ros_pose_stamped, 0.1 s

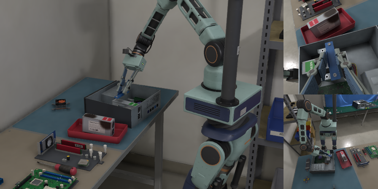R 511 60 148, -8 70 -71, 99 11 0, 21. Base. Camera -775 1574 945, 56 -73 -38, -79 -61 0
pose: {position: {x: 0.5107, y: 0.0597, z: 0.1478}, orientation: {x: -0.617, y: -0.688, z: -0.256, w: 0.285}}
gripper: {position: 0.0215}
base: {forward: 0.0000, left: 0.0000, turn_left: 0.000}

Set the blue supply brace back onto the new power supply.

pose: {position: {x: 0.5095, y: 0.0598, z: 0.1473}, orientation: {x: -0.617, y: -0.687, z: -0.257, w: 0.285}}
gripper: {position: 0.0128}
base: {forward: -0.0001, left: 0.0000, turn_left: 0.000}
